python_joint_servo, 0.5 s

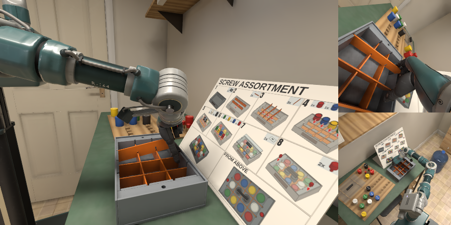R joints 58 79 -71 67 134 -69 -111, 484 -481 938, 28 1 -96, 18 98 6, 65, tips 15 -9 124, 15 100 125, 6 43 74, -10 40 66, -21 39 60. Torso joints 736. Base. Camera 284 -881 1162, 42 88 -25, 91 -42 3
arm.servo_j([1.004, 1.383, -1.232, 1.167, 2.340, -1.212, -1.946])
arm.gripper.move(0.065)
arm.move_thumb(0.015, -0.009, 0.124)
arm.move_index(0.015, 0.100, 0.125)
arm.move_middle(0.006, 0.043, 0.074)
arm.move_ring(-0.010, 0.040, 0.066)
arm.move_little(-0.021, 0.039, 0.060)
torso.move(0.736)
base.move(0.000, 0.000, 0.000)

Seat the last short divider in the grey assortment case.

arm.servo_j([0.996, 1.349, -1.248, 1.143, 2.289, -1.197, -1.929])
arm.gripper.move(0.066)
arm.move_index(0.015, 0.102, 0.125)
arm.move_middle(0.006, 0.044, 0.078)
arm.move_little(-0.022, 0.040, 0.059)
torso.move(0.735)
